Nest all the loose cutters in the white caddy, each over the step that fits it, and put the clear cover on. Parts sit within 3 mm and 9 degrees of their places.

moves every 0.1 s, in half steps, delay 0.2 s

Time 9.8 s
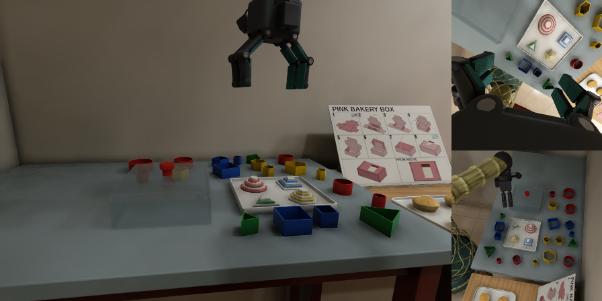C512 R520493364499600500591500542112e633412331

hold
R497506495500498500500
R495514490500492500500
R489528484500488500500
R485540476500486500460
R481554468500484500460e483510520
R479566461500482500460e477514524
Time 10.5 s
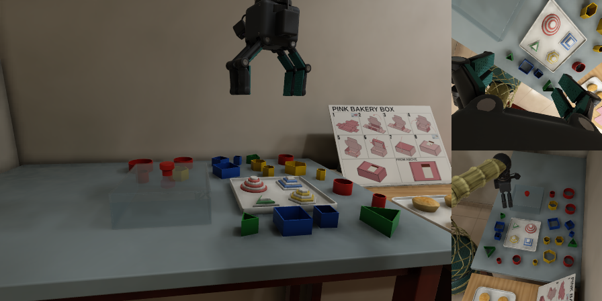C512 R519497361499600500588500548109e632413332

R476576458500482500460e468514525
R475584456500480500500e462514527
R476586458500480500500e458516531
R480588464500480500500e460520533
R485582474499480502500
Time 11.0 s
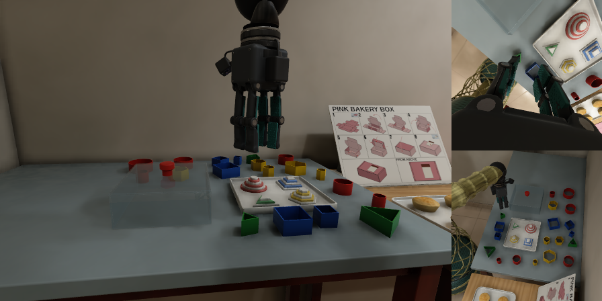C512 R513518350500600500578500563039e625416338

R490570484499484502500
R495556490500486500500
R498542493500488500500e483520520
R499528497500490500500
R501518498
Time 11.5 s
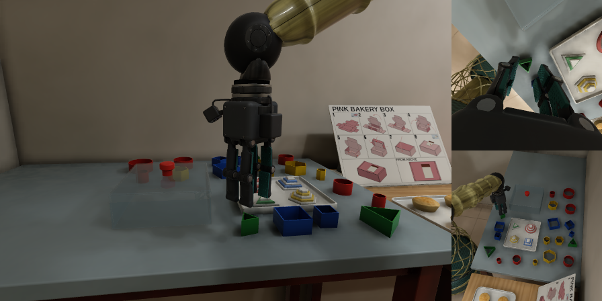C512 R510537345500600500567499574039e614420345

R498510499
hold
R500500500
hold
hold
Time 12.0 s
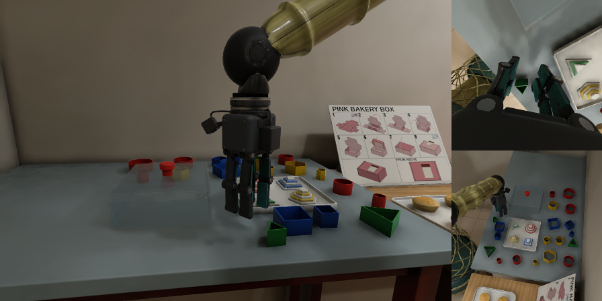C512 R509541345500600500565500576039e613423348

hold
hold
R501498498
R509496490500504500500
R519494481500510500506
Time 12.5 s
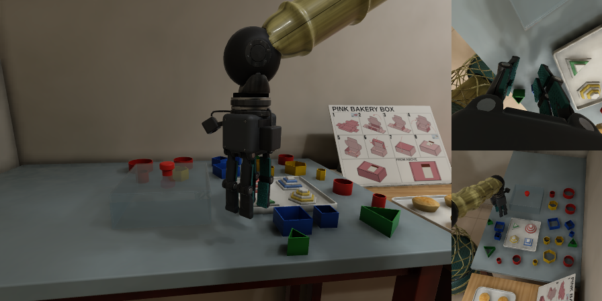C512 R510541345500600500565500576039e613423348

R532490468500514500500
R543488459500518500500e539484477
R549488453500518500500e547484473
R552490452500518500500e544484470
R541496459500516500500e533486475
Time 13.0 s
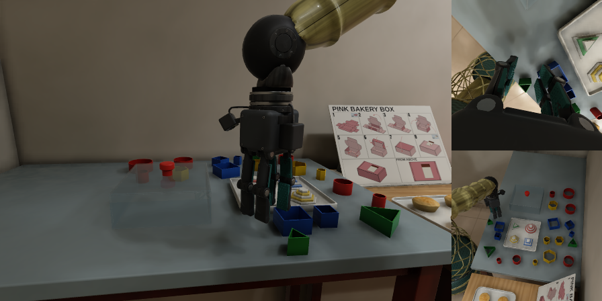C512 R518538338500600500573500568045e619419343

R529504470498514499500e520492483
R516510482499508497500e506498496
R509510492
R503506497
R500502500500500500500
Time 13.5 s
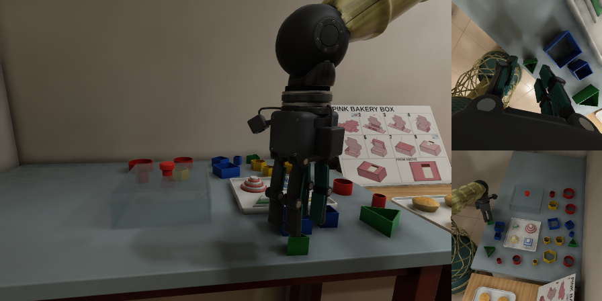C512 R526539329500600500581500559045e627416338

hold
hold
R501496509500502500500
R503494518500504500488
R502502513500504500500
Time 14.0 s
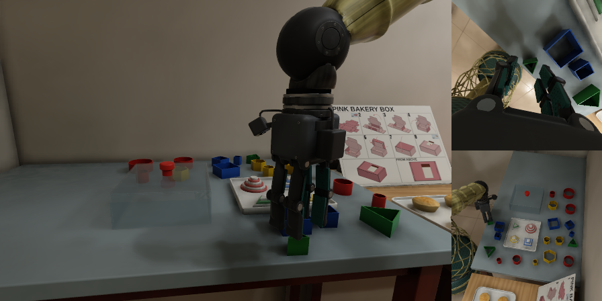C512 R527540329500600500581500559045e626416338

R501510504
R498510499
hold
hold
hold
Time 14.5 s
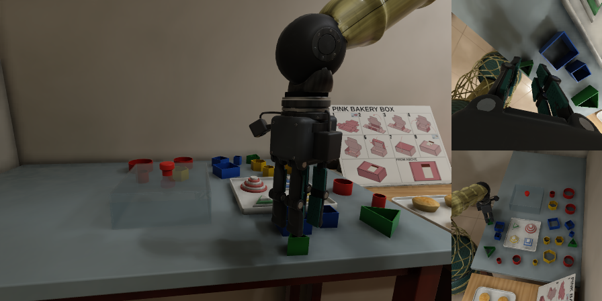C512 R527541332500600500582500557033e627417339

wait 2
R500510500
R500520500
R498526499
R499526497e489510515
R501522498e492512512
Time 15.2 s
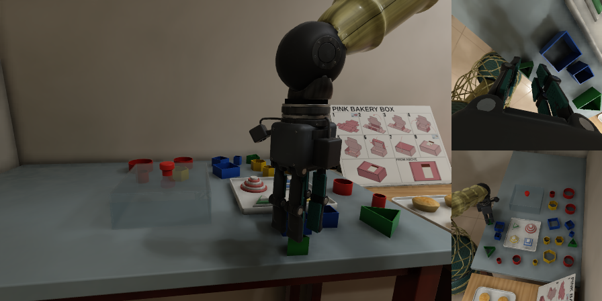C512 R527543332500600500582500557033e625417339

R500514500e494506506
Re497502503
R498500499
hold
R500500500500500500485
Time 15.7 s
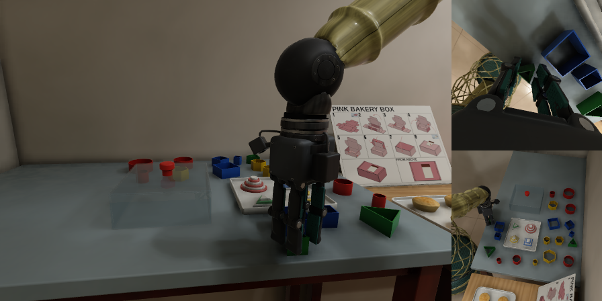C512 R527547332500600500582500557033e623419342

hold
hold
hold
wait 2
R500488500
R500474500
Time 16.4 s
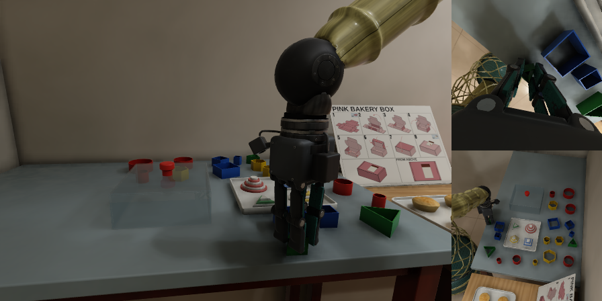C512 R527548332500600500582500557020e623419342

R499462504
R498456512
R494460532e525504494
R491466552500498500500
R488476574
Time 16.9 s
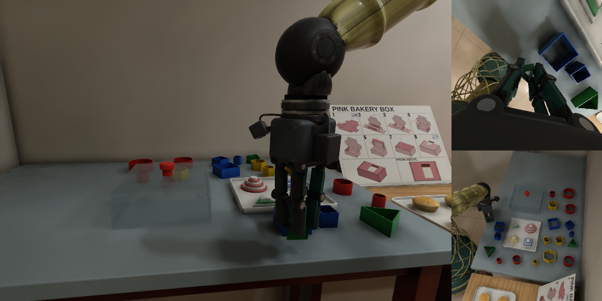C512 R527540333500600500582500557020e627417339

R487482590500496500500e505520516
R485490596e499526523
R486496594500498500500e492524525
R488500582e487518521
R489502566503498499500e487516519
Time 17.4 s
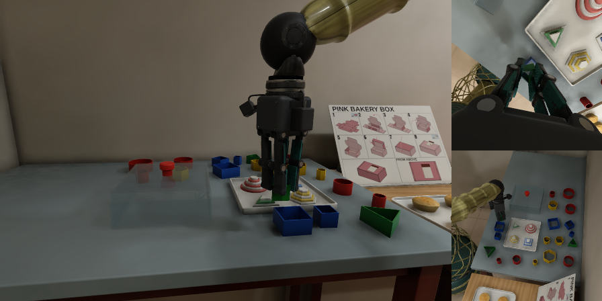C512 R524534353500600499581500559020e630422342

R491506552503496499500e489514515
R494510538
R497512522
R497510509
hold
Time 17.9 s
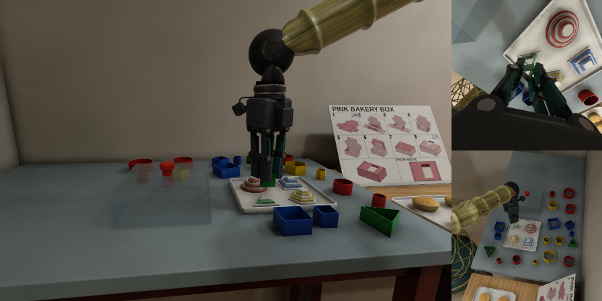C512 R521535371500600499579500561020e627427347

hold
hold
hold
R500510500
R500522500
R500530500
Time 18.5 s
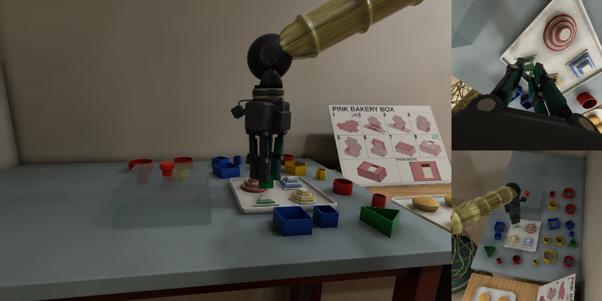C512 R521536372500600500579500561020e626427347

R500528500
R500522500
R500514500e502510507
hold
R500502500
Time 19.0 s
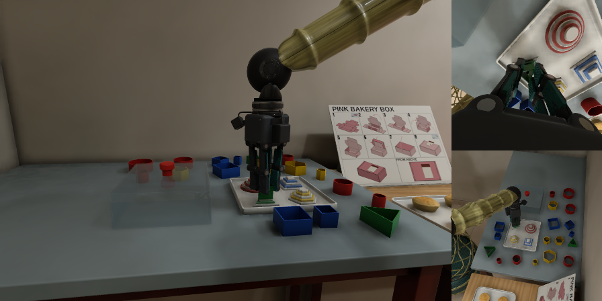C512 R521543372501600500579500561020e624429349

hold
hold
R501502498500500500509
hold
hold
hold
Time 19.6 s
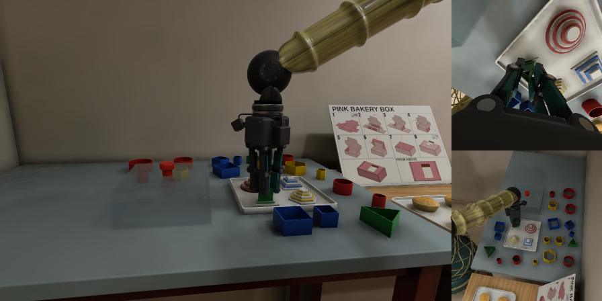C512 R521543372500600500579500561020e624430350

R498492499
R498480499
R500468500
R506460500
R521464501500502500500
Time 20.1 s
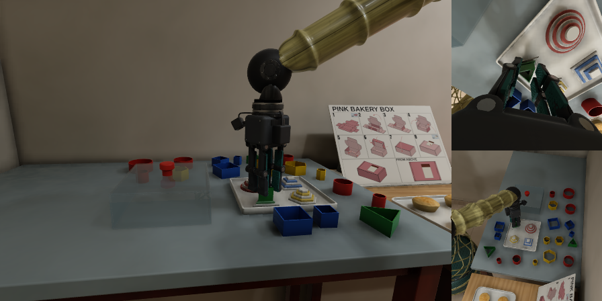C512 R521542372500600500579500561029e625429349

R540474499e550502483
R562484497500504500512e568510478
R581490497500506500500e585514471
R596494496e596522464
R602498496500504500500e602528460
